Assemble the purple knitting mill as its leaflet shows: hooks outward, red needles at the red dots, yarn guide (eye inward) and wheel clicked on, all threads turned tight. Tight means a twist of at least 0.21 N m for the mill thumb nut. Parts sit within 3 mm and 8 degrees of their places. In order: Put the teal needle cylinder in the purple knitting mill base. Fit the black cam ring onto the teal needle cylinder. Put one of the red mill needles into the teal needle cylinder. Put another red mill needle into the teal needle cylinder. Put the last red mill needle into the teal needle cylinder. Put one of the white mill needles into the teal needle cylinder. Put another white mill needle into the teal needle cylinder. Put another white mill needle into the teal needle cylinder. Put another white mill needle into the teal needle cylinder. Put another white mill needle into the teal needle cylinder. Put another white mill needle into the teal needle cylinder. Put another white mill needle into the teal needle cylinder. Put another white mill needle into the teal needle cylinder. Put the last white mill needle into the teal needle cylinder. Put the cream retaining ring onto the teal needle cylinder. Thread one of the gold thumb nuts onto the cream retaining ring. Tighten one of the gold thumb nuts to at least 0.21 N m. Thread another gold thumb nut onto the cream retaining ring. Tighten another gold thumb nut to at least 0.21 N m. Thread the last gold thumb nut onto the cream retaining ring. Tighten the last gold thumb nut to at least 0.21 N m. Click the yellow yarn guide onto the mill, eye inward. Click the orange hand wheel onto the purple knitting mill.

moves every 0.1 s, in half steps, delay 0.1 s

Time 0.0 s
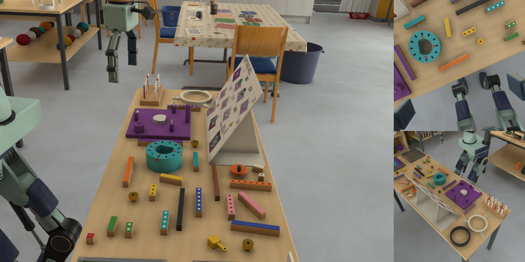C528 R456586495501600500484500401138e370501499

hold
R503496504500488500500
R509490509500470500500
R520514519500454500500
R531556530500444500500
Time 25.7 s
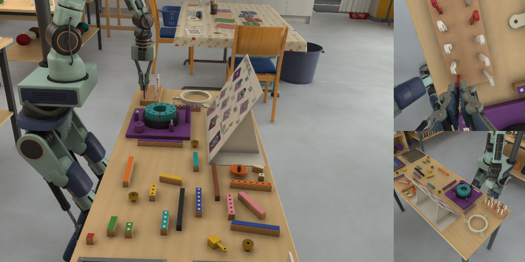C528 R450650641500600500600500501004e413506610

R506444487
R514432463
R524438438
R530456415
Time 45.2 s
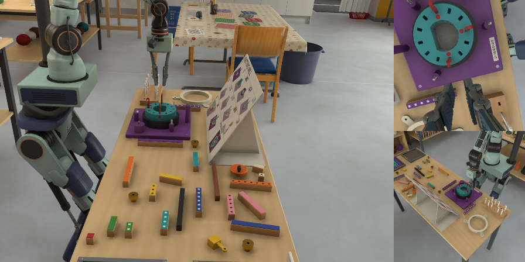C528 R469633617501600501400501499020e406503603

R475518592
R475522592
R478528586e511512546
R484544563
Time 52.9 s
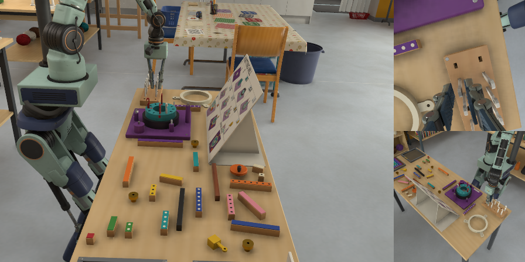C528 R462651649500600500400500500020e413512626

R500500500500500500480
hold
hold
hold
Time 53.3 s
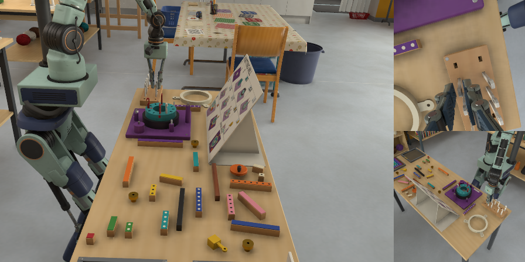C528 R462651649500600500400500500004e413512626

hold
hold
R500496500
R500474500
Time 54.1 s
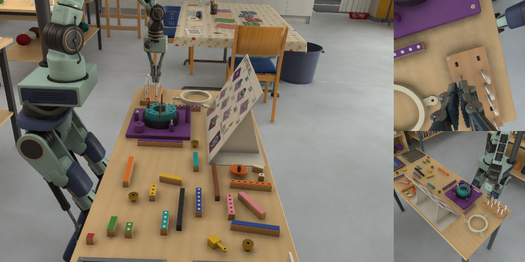C528 R463638643501600501400501507004e406506616

R506468400498520502500
R507478392498520502500
R507480390498520500500
R505480392498520500500
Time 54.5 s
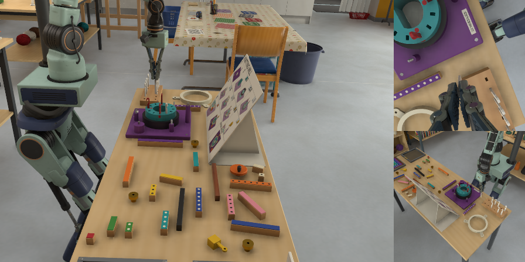C528 R464632623501600501402500520004e401502604

R505480390498520502500
R507482392498520500500
R507482392498520500500
R505486390498520500500
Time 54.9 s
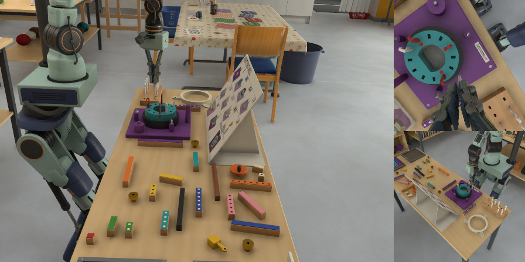C528 R465627596501600501407500536004e398501596

R506496398498520502500
R505516422496520502500
R506532454496516500500
R502526480
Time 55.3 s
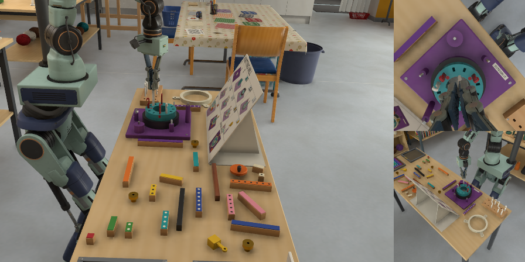C528 R466629580500600500412500548004e403502596

hold
hold
hold
hold
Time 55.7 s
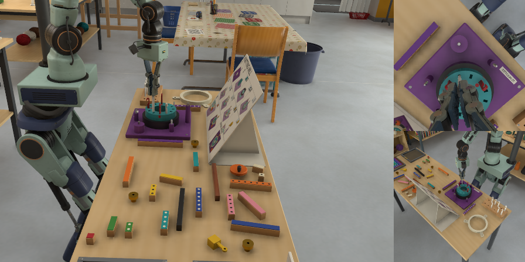C528 R467631579501600499413501550004e404502597

hold
R502504500
R502508498
R502512498
R500516500
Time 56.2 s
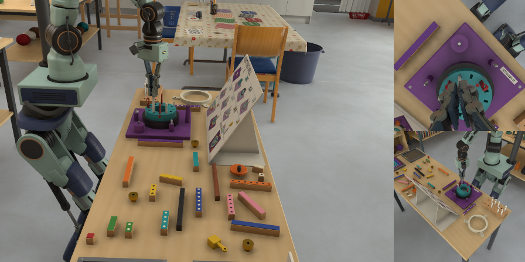C528 R467632578500600499413501549004e406502598

R500528500
R500540500
R500546500
R498542500
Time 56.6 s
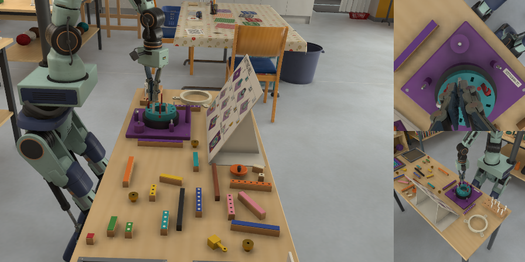C528 R467639579500600499413500550004e413505601

R498526500
hold
R500500500
hold
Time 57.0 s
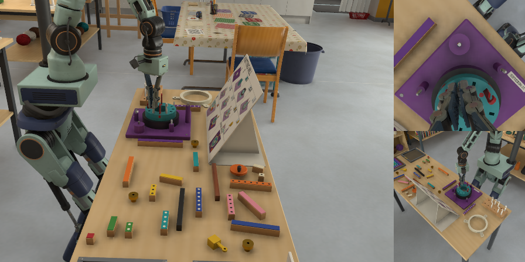C528 R467644579501600499413501550004e416506601

R500500500500500500510
R500500500500500500504
hold
hold
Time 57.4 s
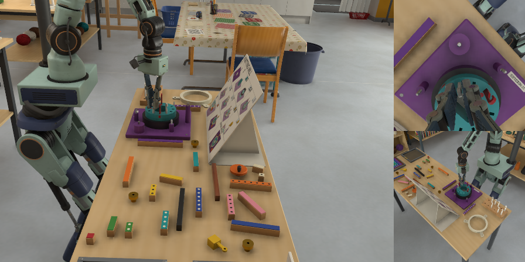C528 R467644579501600499413501549011e416506601

R500496500
R500476500
R500458500
R500468500
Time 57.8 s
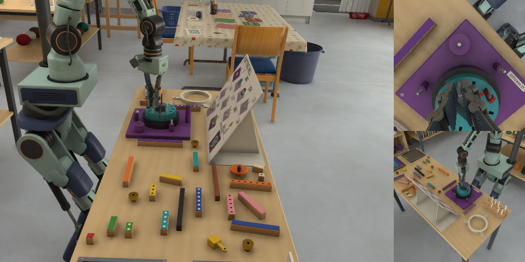C528 R467640579501600499413501550010e411504600

R500490500
Re499500490
R496488518500494500510
R490466545500484500500
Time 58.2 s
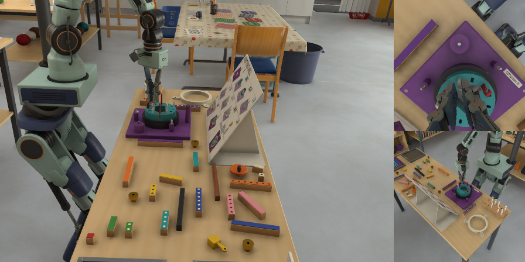C528 R467638579501600499413501549010e408503598

R483466576500480500500
R479486594500480500500
R476504602502480502500
R475510606502480502500
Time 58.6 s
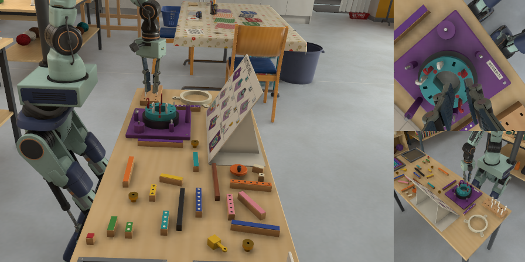C528 R463633596501600499407501536020e399501597

R475512606502482500500
R475512606502482500500
R475510604502482500500
R477510606502480500500
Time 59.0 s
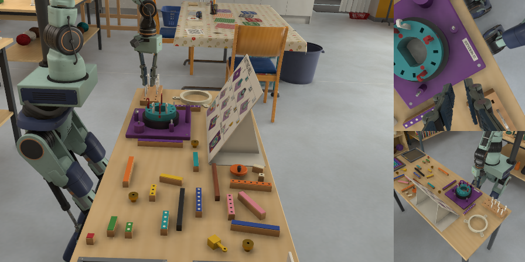C528 R457635622501600499402501521020e399501602

R477512604502480500500
R477516604502482500500
R479528590502482502500
R483548571504482500500
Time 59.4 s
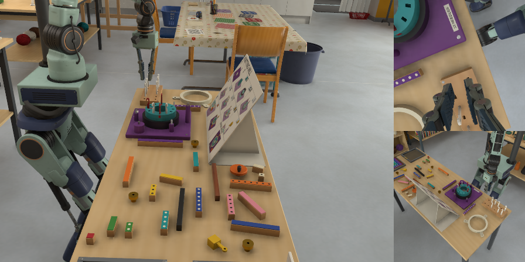C528 R452638641501600499400501508020e402504612

R491558541504486500500
R496554516502492500500
R502540502
hold
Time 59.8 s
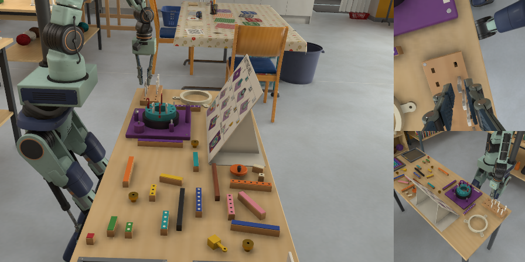C528 R450649649500600500400500499020e409508621

hold
hold
R500500500
R500502500500500500480
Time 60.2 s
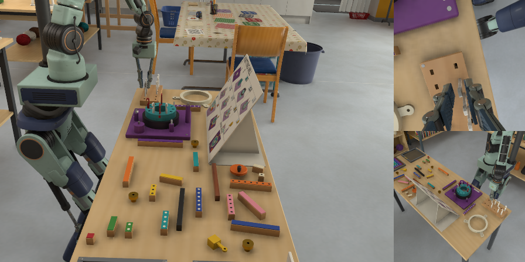C528 R450650649500600500400500500020e409508621

hold
R500500500
hold
hold
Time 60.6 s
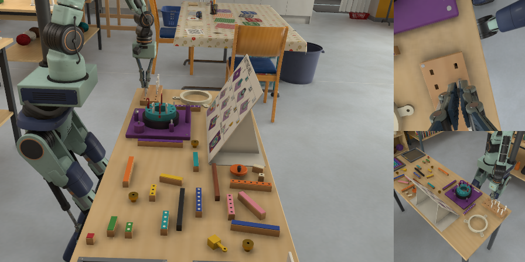C528 R450651649500600500400500500004e409508621

hold
R500488500
R500466500
R501446488500492500500
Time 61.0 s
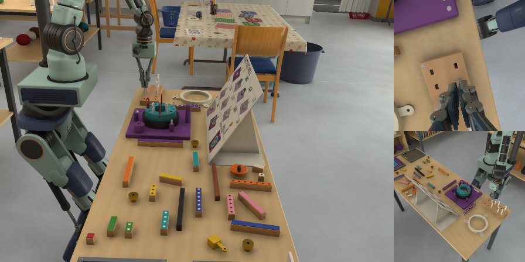C528 R450647649501600500400501500004e407507619

R504432464500476500500
R509440439500466500500
R512458415500464500500
R518476401498464502500
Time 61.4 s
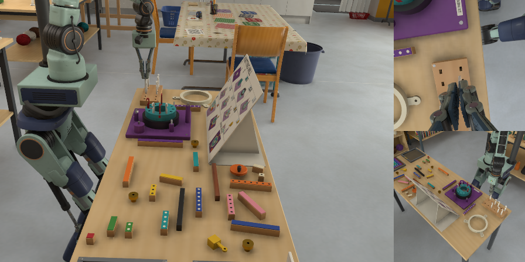C528 R452635637501600501402501478004e399502604

R520482398498464502500
R526482400498466500500
R534482403498464500500
R544484407498464500500
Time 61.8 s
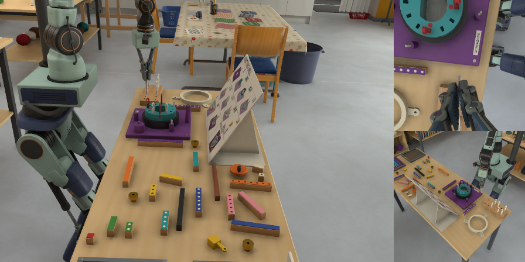C528 R457631617501600501410501456004e396501596

R553484410496464500500
R561484415496464500500
R568484422498466500500
R573488426498464500500
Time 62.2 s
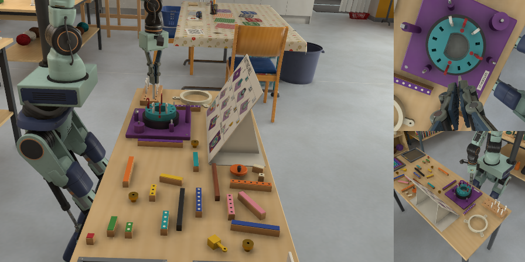C528 R469627598500600501425501433004e403502597

R573496428498462500500e560514501
R562510441498464498500
R539526462498472498500
R518528484498480498500
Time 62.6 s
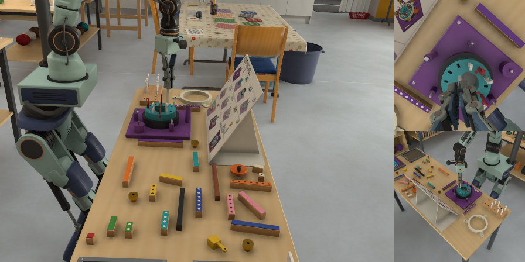C528 R483628584500600500445500416004e415505597

hold
hold
hold
hold
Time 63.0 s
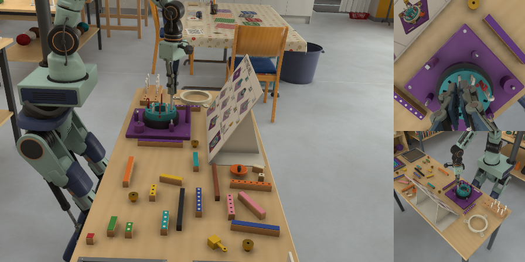C528 R484631583501600499451500413004e417506597

R500506500
R500510500502498500500
R500512502
R500516500
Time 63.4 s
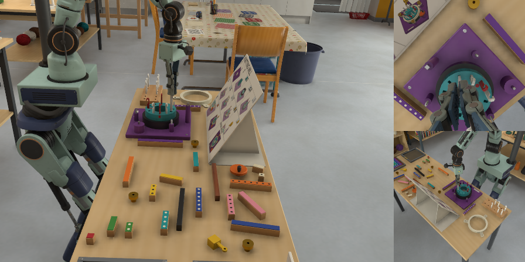C528 R484632583501600500452500413004e418506597

R500528500
R500542500
R500544498
R500542498
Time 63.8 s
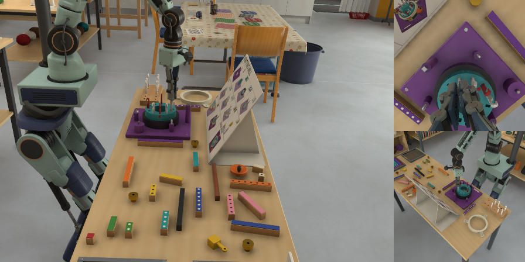C528 R484639583500600500452500413004e423508598

R500526500
hold
hold
hold
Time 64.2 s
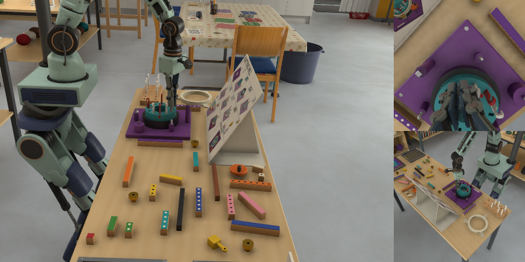C528 R484644583501600500452501413004e426509598

R500500500500500500510
R500500500498500500504
hold
R500500500500500500500
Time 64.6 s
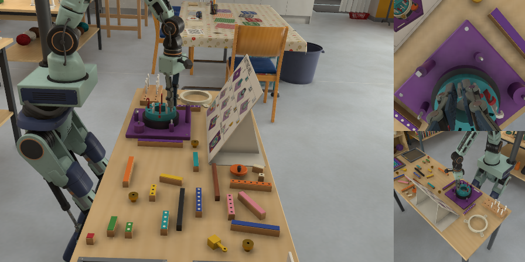C528 R484644583501600500452500413010e426509598

R500496500
R500478500
R500456504500494500500
R494446519500470500500
